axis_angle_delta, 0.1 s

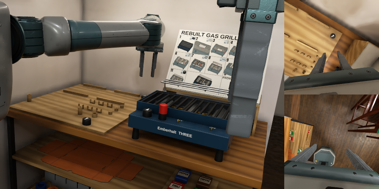R 668 -95 361, 0 0 -100, 0 -100 0, 128. L 272 895 172, -1 -2 -100, 87 49 -2, 48. Base. Camera 644 -469 468, -26 92 -27, 95 29 8

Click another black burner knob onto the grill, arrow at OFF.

right position: 0.0 0.0 0.0
left position: -1.6 5.2 -2.8; rotation: 0.07 -0.04 1.00 11.5
base: 0.0 0.0 0.0
